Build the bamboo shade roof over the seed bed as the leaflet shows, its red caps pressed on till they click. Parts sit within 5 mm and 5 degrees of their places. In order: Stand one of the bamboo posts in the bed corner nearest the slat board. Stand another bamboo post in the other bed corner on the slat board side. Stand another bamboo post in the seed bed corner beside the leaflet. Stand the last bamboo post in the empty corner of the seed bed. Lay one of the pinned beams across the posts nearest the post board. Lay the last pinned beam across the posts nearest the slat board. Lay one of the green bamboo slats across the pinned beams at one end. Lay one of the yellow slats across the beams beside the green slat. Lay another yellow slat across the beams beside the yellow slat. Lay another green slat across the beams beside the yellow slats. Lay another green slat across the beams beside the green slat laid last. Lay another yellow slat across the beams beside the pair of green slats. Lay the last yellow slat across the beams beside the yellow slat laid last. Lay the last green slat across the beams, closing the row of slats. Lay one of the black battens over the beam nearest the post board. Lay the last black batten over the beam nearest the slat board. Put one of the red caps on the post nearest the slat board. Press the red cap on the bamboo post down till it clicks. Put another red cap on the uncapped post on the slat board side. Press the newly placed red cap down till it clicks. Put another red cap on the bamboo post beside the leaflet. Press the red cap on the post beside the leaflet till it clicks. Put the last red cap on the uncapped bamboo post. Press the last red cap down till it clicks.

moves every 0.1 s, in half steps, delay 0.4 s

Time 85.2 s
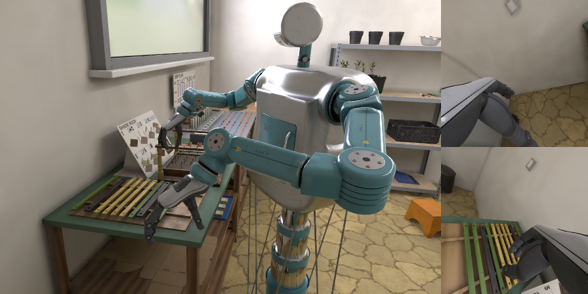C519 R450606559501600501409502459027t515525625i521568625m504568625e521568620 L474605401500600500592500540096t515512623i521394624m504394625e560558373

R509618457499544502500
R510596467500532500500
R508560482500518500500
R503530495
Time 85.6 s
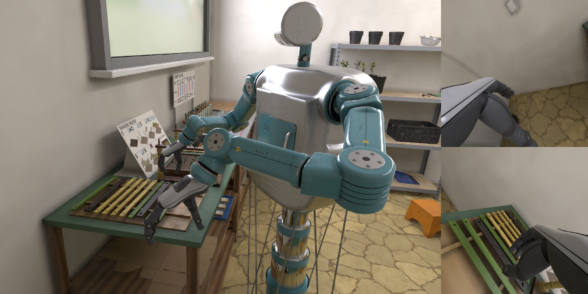C519 R450631548501600500400501496027t515525625i521568625m504568625e521589606 L474605402500600500592500540096t515512623i521394624m504394625e560558373

R500514500500502500500
R500508500
hold
hold
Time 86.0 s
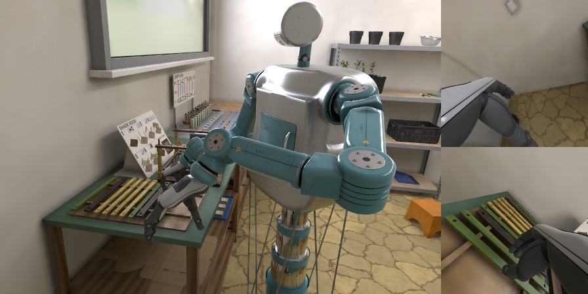C519 R452651541500600500402500520027t515525625i521568625m504568625e526603591 L474605401500600500592500540096t515512623i521394624m504394625e560558373

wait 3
R502522501t500501500i500499500m500499500
R503540502t501507498i500496499m500498499
R504538500t500503500i500498500m500498500
R504522500t500504499i500498500m500499500
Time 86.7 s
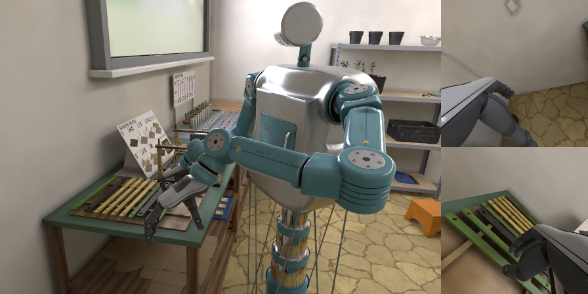C519 R452653541500600500402500521027t515525625i521568625m504568625e527603590 L474605401500600500592500540096t515512623i521394624m504394625e560558373

R505512499t500509498i499495499m500497500
R505508499t500499500i500499500m500501500
R503506499t500505499i500496499m500498500
R503504499t501509498i500493498m500497499
